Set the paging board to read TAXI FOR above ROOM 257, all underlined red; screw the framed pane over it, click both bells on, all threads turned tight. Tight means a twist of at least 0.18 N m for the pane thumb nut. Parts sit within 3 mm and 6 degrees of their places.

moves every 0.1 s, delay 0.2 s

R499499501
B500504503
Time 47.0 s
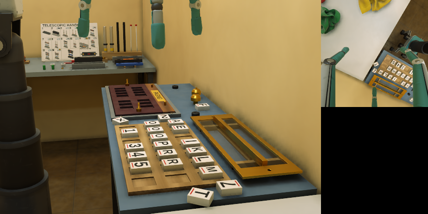C517 R496514373500600500482500598175t500404700i583548700m417548700e406446355

B501515509
R499498503 B502531517
B503545525
B503555531
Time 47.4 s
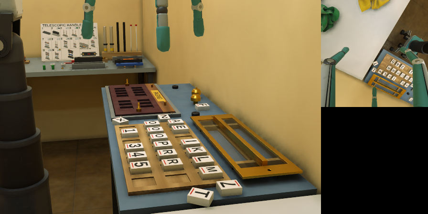C517 R498516376500600501481499598175t500404700i583548700m417548700e407446357

B503560534
B503560535
B503555532
B502545527
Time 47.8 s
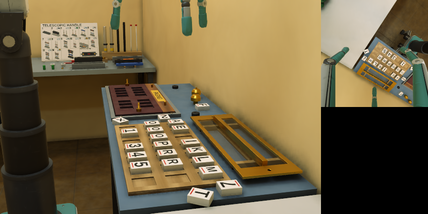C517 R505514413500600500472500596175t500404700i583548700m417548700e416446380

B502533520
B501518512
hold
hold
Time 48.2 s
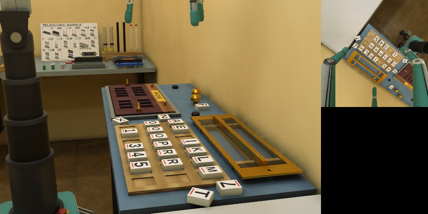C517 R508513440500600499465501594175t500404700i583548700m417548700e423446403

hold
hold
hold
hold
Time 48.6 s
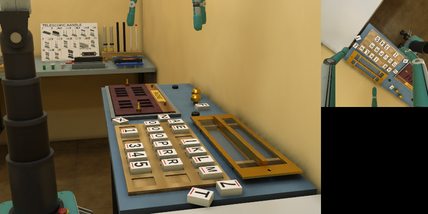C517 R510515437500600500465499594175t500404700i583548700m417548700e424446404

hold
hold
hold
hold
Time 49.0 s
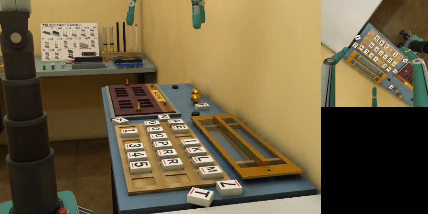C517 R509514439500600500465500593175t500404700i583548700m417548700e424446405

R501499493501498499500t500502500i498499500m502499500 B500500500
R503500484503497497500t500508500i493496500m507496500
R505502472505494496500t500512500i490494500m510494500
R507505462508492494500t500511500i490495500m510495500
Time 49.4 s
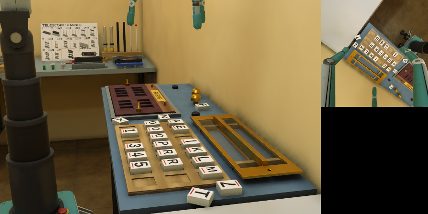C517 R509515438500600501463500593175t500405700i582547700m418547700e423446405

R509511454510489493500t500511500i491495500m509495500
R511518450511488492500t500511500i491495500m509495500
R511526451512487492500t500511500i491494500m509494500
R510533454511487492500t500511500i491494500m509494500
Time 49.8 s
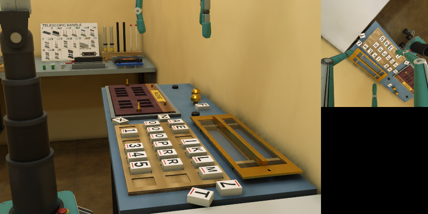C517 R513517426506599511454493589144t500422700i568540700m432540700e418445404

R509540460510489493500t500511500i491494500m510494500
R508544466508491495500t500511500i490495500m510495500
R507548472t500511500i490495500m510495500
R506550477502497498500t500511500i490495500m510494500
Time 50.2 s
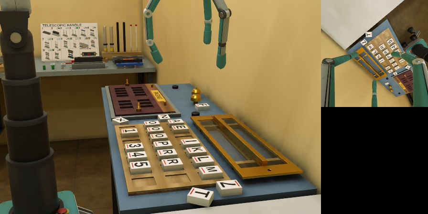C517 R517529412511596526441486580115t500437700i556532700m444532700e417446404

R504552482t500511500i490494500m510494500
R503553485t500512500i490494500m510494500
R502554489t500512500i490494500m510494500
R502554491t500511500i490494500m510494500
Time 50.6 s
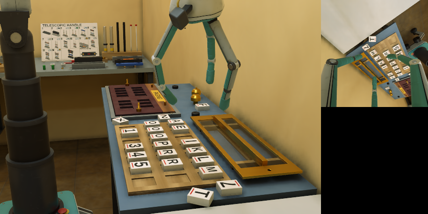C517 R520546404512595530438484577086t500451700i543525700m457525700e423449404

R501555494t500506499i492495499m508496499
R500554496t500524494i471483492m529483492
R499551498t500501500i498499500m502499500
R499547499
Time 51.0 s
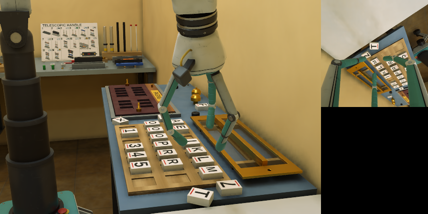C517 R521565401512595529438484577057t500465699i531518699m470518699e432453406

R499537500t500489503
R499526501
R498514501
hold
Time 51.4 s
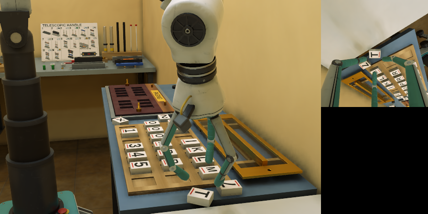C517 R521581400512595529438484577056t500465700i530517699m470517699e441458409

hold
hold
hold
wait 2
R498496502
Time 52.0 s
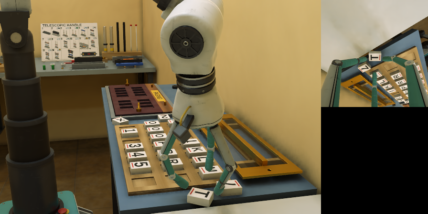C517 R521584400512595529438484577057t500465700i530517699m470517699e443460410

R497495503
hold
hold
hold
hold
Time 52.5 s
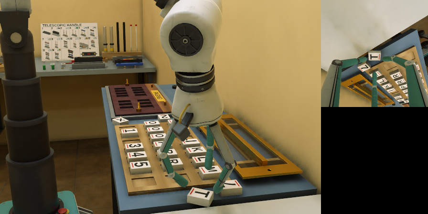C517 R521583400512595529438485577057t500465700i530517699m470517699e442459410

R498505502
R498511502
R498514502
R499512501
R499507501
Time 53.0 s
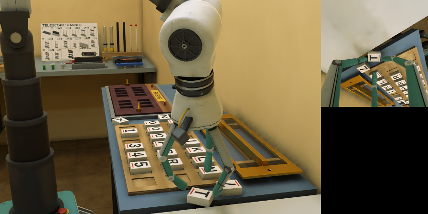C517 R521586400512595529438484577057t500465700i530517699m470517699e443460410

hold
hold
Rt500503500i498499500m502499500
Rt500509500i493496500m507496500
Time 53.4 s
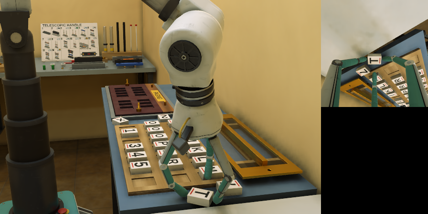C517 R521589400512595529438484577057t500465700i530517699m470517699e445462411

Rt500502500i498499500m502499500
Rt500506498i492496498m508496498
Ri493495498m506496498
Rt500506499m506496499
R498496502i494494499
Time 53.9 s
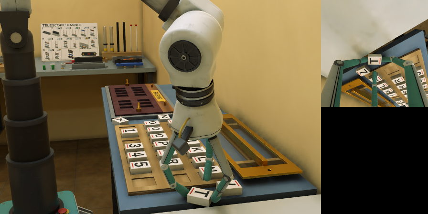C517 R521589400512595529438484577047t500470699i526516699m475515699e445462411

R498487502
R498475504i495493499
R495462515500499500500
R493456529500498500500e470485489
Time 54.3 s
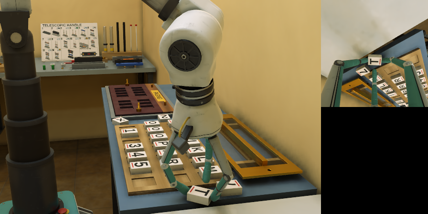C517 R521588400512595529438484577040t500472699i524516699m481511698e445461411

R489465547501496500500e470487490
R487479560501495500500
R486491568501494500500
R485497571501494500500
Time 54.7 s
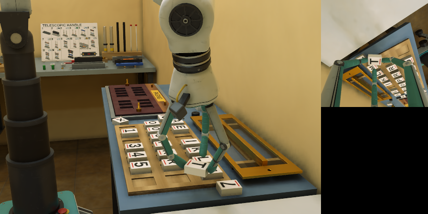C517 R519576408511595529437485576040t500471699i524516699m481511698e435455407

R484498571502494499500
R484498572502494499500
R484498571502494499500i496492498
R485498572501494500500
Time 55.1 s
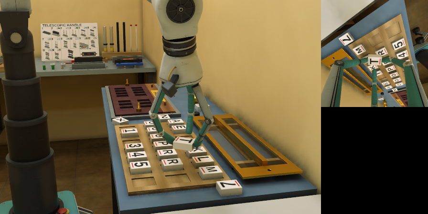C517 R514574431510595530432484571040t500471699i524516699m481511698e430453406

R485499571501494500500
R485499571502494500500
R485499571502494500500
R485498572502494500500
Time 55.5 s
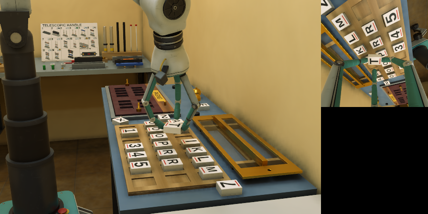C517 R509574455508594532427484566040t500471699i525515699m481511698e431452406

R484498572502494500500
R484499571502494499500
R484499571502495499500
R484499571502495499500
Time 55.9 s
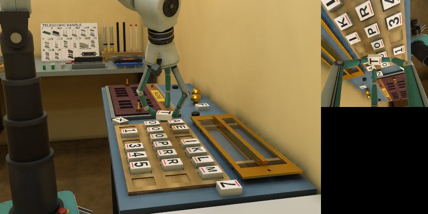C517 R504574478505594534422482560040t500471699i525515699m481511698e437455408

R484498571501494500500
R485498571501494500500e536523518
R485499571501494500500e539524523
R485499571502494499500e540524527
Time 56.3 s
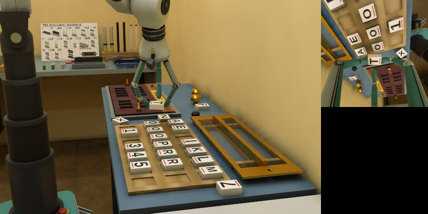C517 R498574502504593536419482555040t500471699i525515699m481511698e447462412

R484499571502494500500
R484498571502494500500
R485498570501494500500
R485499571501494500500
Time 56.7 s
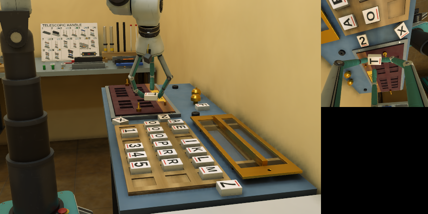C517 R493574526501593537415481549040t500471699i525515699m481511698e461471421

R485499571501495499500
R484499571501495500500e537525551
R484498571501494499500
R485498571501494500500
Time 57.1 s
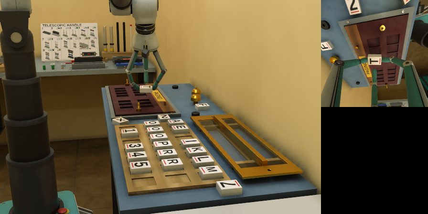C517 R488574550498592538412481543040t500471699i525515699m481511698e475481436

R485499570502494500500
R485499570502494500500
R485499570502494500500
R485500569501495499500
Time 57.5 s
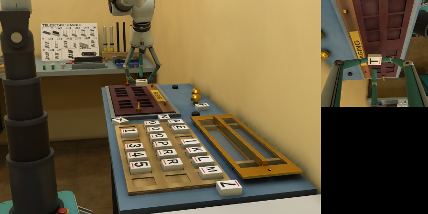C517 R483574573496592539409480536040t500471699i525515699m481511698e486490456

R487508561501495499500
R489517549
R492522530501498500500
R495521515501499500500e498510514
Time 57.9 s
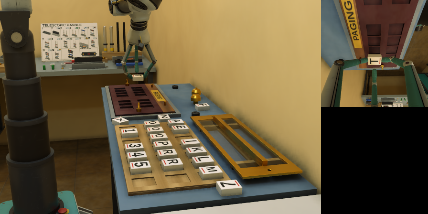C517 R478574596493591540407480530040t500471699i525515699m481511698e492496478

R498515504
hold
hold
hold
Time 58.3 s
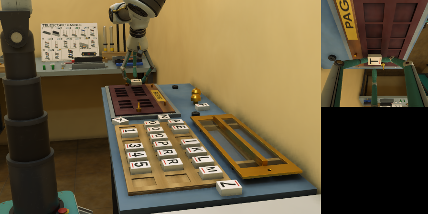C517 R476582604492591540406479528040t500471699i525515699m481511698e491500485

hold
hold
Ri494494498
R499500500
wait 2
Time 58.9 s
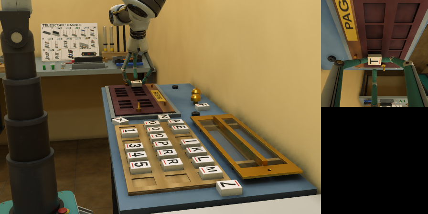C517 R476582604492591541406480528040t500471699i525515699m481511698e491500485

R500502498499499500500
R500505496
hold
R500503498500499500500
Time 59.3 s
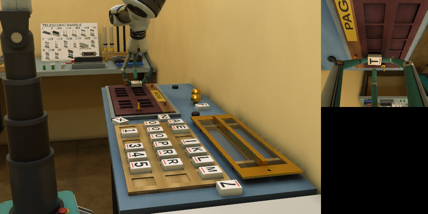C517 R476583604492591540406480528040t500471699i525515699m481511698e491500485

R499502499
R499503499
R499504499
R499503500
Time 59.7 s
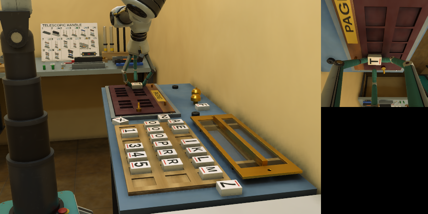C517 R476584603491591540406479527040t500471699i525515699m481511698e491500484

hold
R499501500i496492499
hold
hold
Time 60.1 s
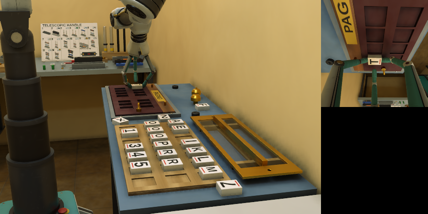C517 R476585602491591540406479527040t500472699i525516699m481511698e491501484

Rt500502500i498496499
R499501500t500499500i500500499
Ri501500500m499501500
Rt500498500i501500500m498501500
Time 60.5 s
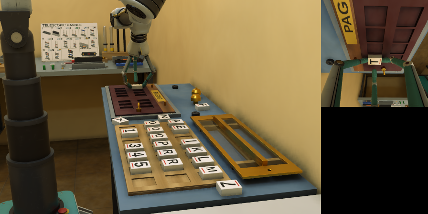C517 R476585602492591540406480527040t500472699i525516699m481511698e491501484

Rt500497500i502501500m497502500
Rt500496500i503501500m497502500
Rt500493501i506502501m492504501
Rt500492501i507502501m493504501
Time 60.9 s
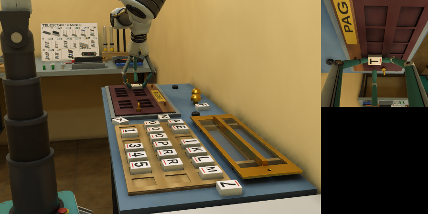C517 R476585602492591540406480527044t500471699i526517699m479512698e491501484

Rt500491501i507502501m494503501
Rt500491501i507501500
R499501500i507501500m498501500
Rt500493501i506500501m499501500
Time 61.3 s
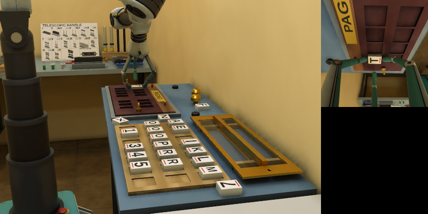C517 R476585602492591540406480527056t500466699i530519699m471516699e491501484

R499495500t500497501i502499501
R500486499t500506499i493495499m509495498
R503477491t500518496i479488495m521488494
R507473476t500528492i467482489m532482489
R511477460499500500500t500493502i507504502m490506503
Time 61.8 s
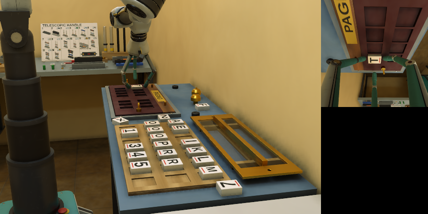C517 R476584602492591540406480527057t500464699i531517699m472516699e491500484

R516486446498500500500
R518493440498500500500i521512506
R518498437498500500500
R518499437498500499500
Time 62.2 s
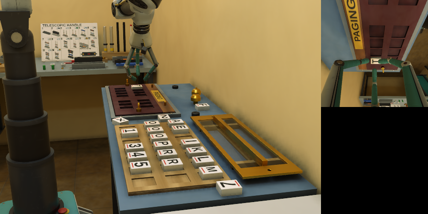C517 R480576591492592539406480527044t500469699i524513698m477514699e491494473

R518499437498500499500
R519499437497500499500
R519498437e477473453
R519498437498500500500
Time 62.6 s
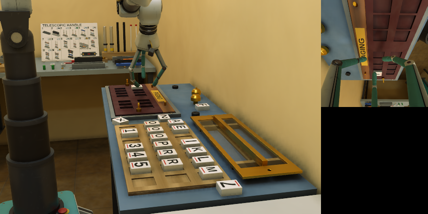C517 R487576569493592537406481528057t500465700i530517699m470517700e486487454

R519499437498501500500
R518499437498501500500
R519499437497500500500
R519499437497500500500
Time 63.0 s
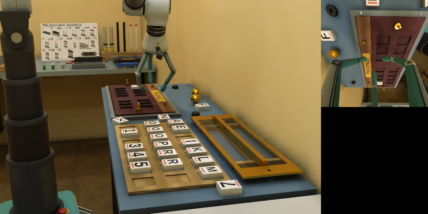C517 R495576548493593536406482528057t500465700i530517699m470517700e478479438

R519499437
R519499437498500499500
R519498437498500499500
R518500439
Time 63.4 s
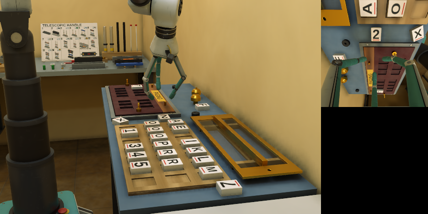C517 R502576526493594533406483529057t500465700i530517699m470517700e468472427

R517504442497501500500
R513510454
R508516472
R503516488
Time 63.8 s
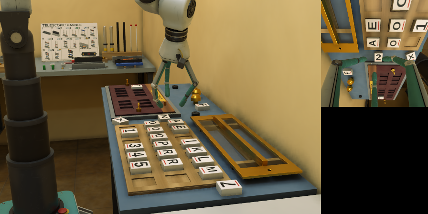C517 R509577505494595532406484529057t500465700i530517699m470517700e460467419

R500511497
hold
hold
hold
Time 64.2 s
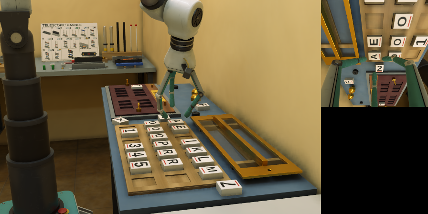C517 R511582498494595531406484530057t500465700i530517699m470517700e459468419

R499504501
R500510501
R500513501e506502504
R499512501
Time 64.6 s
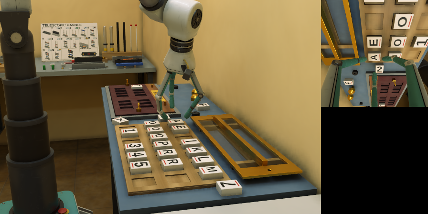C517 R511583498494595530406484530057t500465700i530517699m470517700e459468419

R499507501
hold
hold
Rt500503500i498499500m503498500
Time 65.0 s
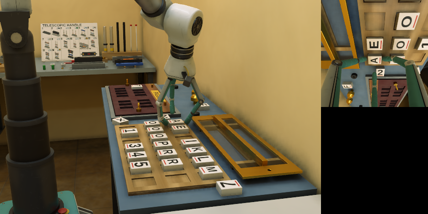C517 R512587498494595530406484530057t500465700i530517699m470517700e461469420

Rt500508500i493496500m508496500
Rt500501500i498499500m502499500
Rt500506499i492496499m507496498
Rm506496498
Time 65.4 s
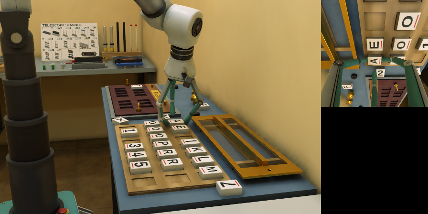C517 R512587498494595530406484530047t500470700i527515699m475515700e461469420

Rt500506499i493496499
R498497501t500506499i493494499m504498500
R498489501i494494498m502499500
R498478503
